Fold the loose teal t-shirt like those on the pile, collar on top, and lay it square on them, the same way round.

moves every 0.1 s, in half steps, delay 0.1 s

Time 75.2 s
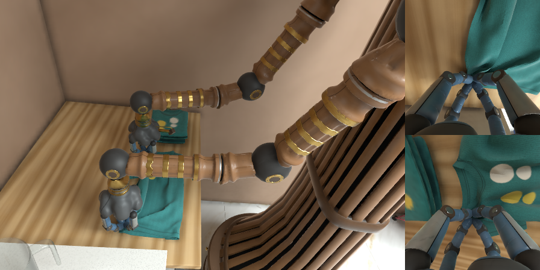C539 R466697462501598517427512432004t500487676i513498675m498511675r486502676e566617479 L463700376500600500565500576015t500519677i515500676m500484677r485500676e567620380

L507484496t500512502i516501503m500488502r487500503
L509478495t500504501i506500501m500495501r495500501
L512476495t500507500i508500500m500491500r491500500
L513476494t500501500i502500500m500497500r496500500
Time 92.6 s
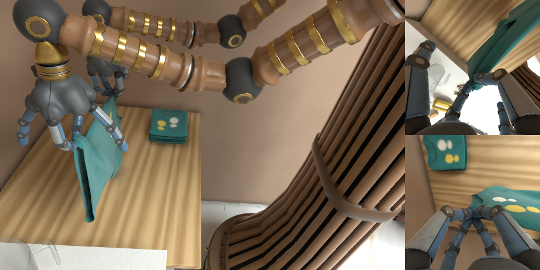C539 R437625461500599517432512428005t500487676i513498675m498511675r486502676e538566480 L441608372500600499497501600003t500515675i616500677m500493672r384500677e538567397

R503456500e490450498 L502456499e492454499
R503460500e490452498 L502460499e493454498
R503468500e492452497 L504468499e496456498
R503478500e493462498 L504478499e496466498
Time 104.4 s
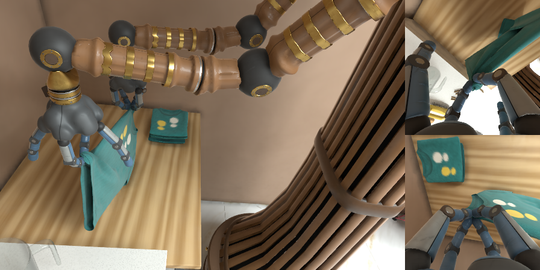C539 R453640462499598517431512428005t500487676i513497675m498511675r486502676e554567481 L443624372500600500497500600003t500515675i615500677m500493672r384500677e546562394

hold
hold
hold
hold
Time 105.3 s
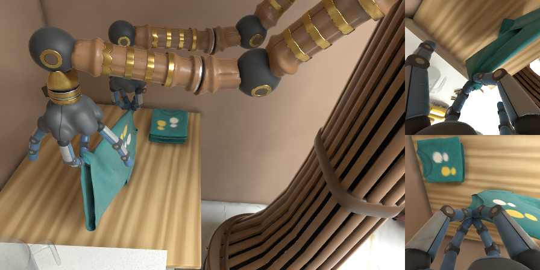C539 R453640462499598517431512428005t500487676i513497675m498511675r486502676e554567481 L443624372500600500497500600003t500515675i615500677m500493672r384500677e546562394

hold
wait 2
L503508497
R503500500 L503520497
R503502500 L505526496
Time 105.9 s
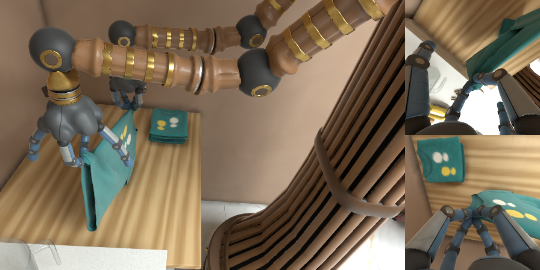C539 R453640462499598517431512428005t500487676i513497675m498511675r486502676e554567481 L443625372500600500497500600003t500515675i615500677m500493672r384500677e546563393

R506502500 L505526496
R506502500 L507528496
R506504500500500497500 L509528498
R507506499 L511530498500502500500
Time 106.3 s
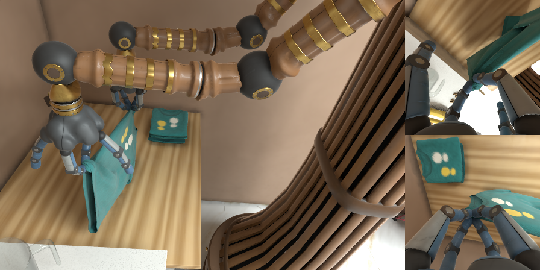C539 R453641462499598517431512428005t500487676i513497675m498511675r486502676e554567480 L443631371500600500497500600003t500515675i615500677m500493672r384500677e547564392

R508506501 L513530497
R508506501 L513528497
R511506501 L514526498
R516510500 L526524499
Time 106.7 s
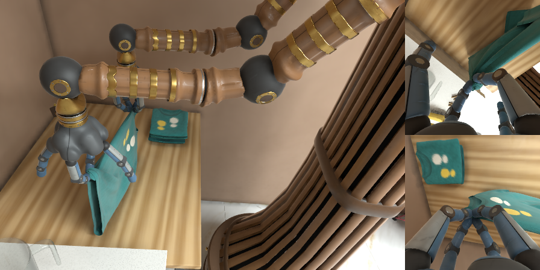C539 R455643462500598517432513428005t500487676i513497675m498511675r486502676e555568480 L445638371500600500497500600002t500515675i615500677m500493672r384500677e549566390

R518512500 L537520500
R524514500 L548518500
R528516502 L558518500
R532518504 L562520498
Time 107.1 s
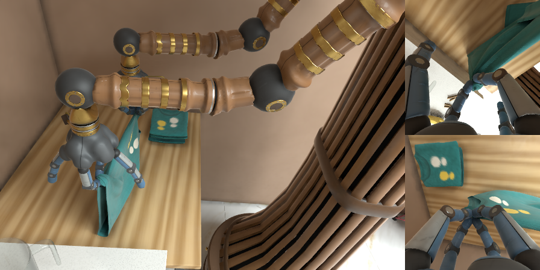C539 R459646462500598517432513428005t500487676i513497675m498511675r486502676e560570480 L454643371500600500497500600002t500515675i615500677m500493672r384500677e559571387

R537522502 L564522500
R535524501500498503500 L559526501
R535526501500498506500 L557528501
R538528501499498508500 L555532502
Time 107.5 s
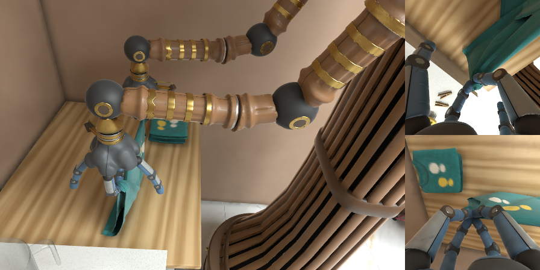C539 R466651462499599517432512428005t500487676i513497675m498511675r486502676e568574480 L466648371499600500497500600002t500515675i615500677m500493672r384500677e573577380

R541530501498500510500 L554534501
R542532503499500508500 L555536499
R542532503499498508500 L555536499
R544534501499498508500 L554538501
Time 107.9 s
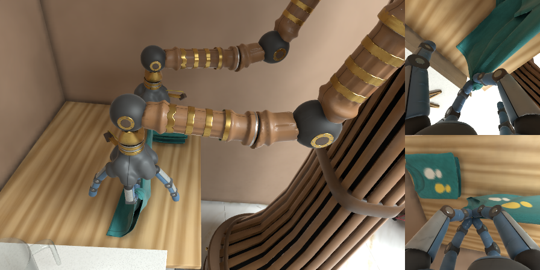C539 R474658462492598516432507427005t500487676i513497675m498511675r486502676e581579480 L478656371500600499497501600002t500515675i615500677m500493672r384500677e584581369

R544536501499498508500 L554540501
R545540503499498508500 L554540501
R547540502499500508500 L552542502
R548540503499500508500 L549542502
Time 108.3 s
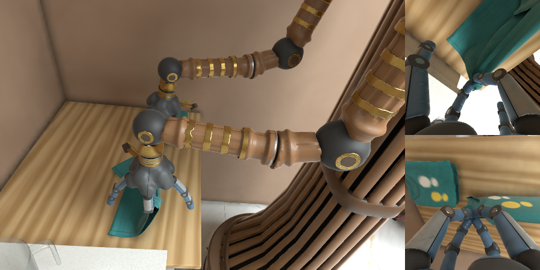C539 R483667463486598515433502426005t500487676i513497675m498511675r486502676e594581478 L489665371500600499497501600002t500515675i615500677m500493672r384500677e593583355

R548540503499498508500 L549542502e522498443
R548542503499498508500 L548544503
R548542503499500508500 L547544502
R548542503499500508500 L545544500
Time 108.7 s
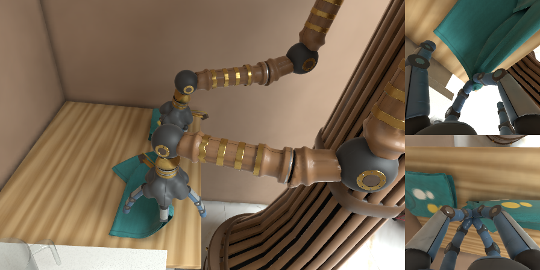C539 R493676463481597514433498426005t500487676i513497675m498511675r486502676e607583475 L499675372500600499497501600002t500515675i615500677m500493672r384500677e598582343

R547542502499498508500 L544544501
R547540502498498507500 L541542504
R545540503498500507500 L540542503
R542538503500500506500 L537540502
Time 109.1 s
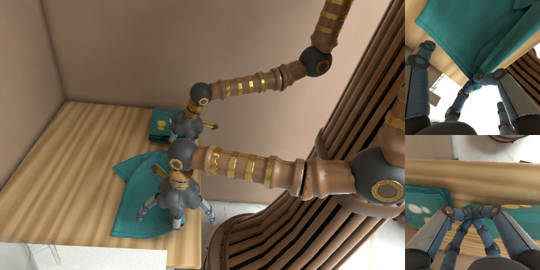C539 R503685463475596513434493425005t500487676i513497675m498511675r486502676e618583473 L508684372500600500497500600002t500515675i615500677m500493672r384500677e601581337

R542536503500498506500 L534538502
R541536501500498506500 L531536502e504496486
R538534501500500506500 L528532502
R534530502500500506500 L527530500
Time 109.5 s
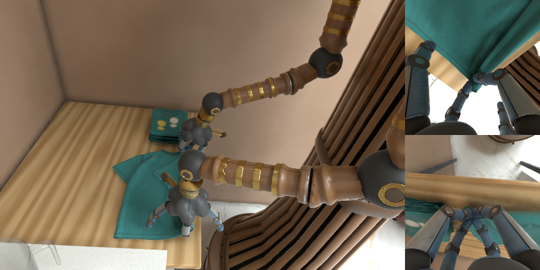C539 R511694463472595513435491425005t500488676i513497675m498511675r486502676e624582472 L515693372500600500497500600002t500515675i615500677m500493672r384500677e602580335

R530526503 L523526501
R520516501500500503500 L514516501
R508504501 L507504502
hold
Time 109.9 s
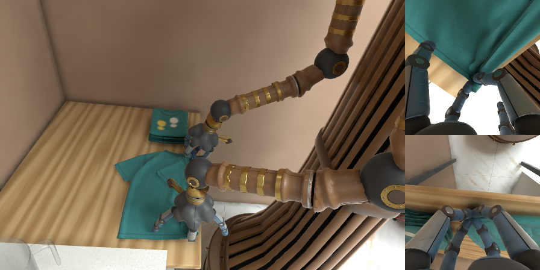C539 R516698464469594513435489425005t500488676i513497675m498511675r486502676e628581471 L519698372500600500497500600002t500515675i615500677m500493672r384500677e603580334

hold
hold
R501496502r512498494 L501496502t500496498
R501494502t500502498i495503497m502496497r507498496 Lt500499500i508500496m500499500r492500496
R501494502t500496501i503503501m502503501r499498500 L503496500t500504502i517500491m500491504r483500491
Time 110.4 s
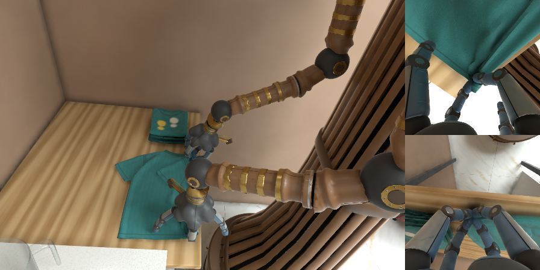C539 R516698464469594513435489425005t500487676i513498675m498512675r486502676e628581471 L519697372500600500497500600002t500515675i616500677m500493672r384500677e603580334

R501494502t500487503i513502504m502514504r487498503 L503494500t500513504i523500487m500479506r472500482
R501492502t500492503i509502503m501510504r491499503 L501490502t500508504i520500487m500485506r477500484
R503482500499500498500t500489502i512501503m500513503r488500503 L501482502t500509502i514500489m500486503
R503470500499500496500t500497500i504500501m500505501r496500501 L501474502500498500500t500508500i508500493m500490501
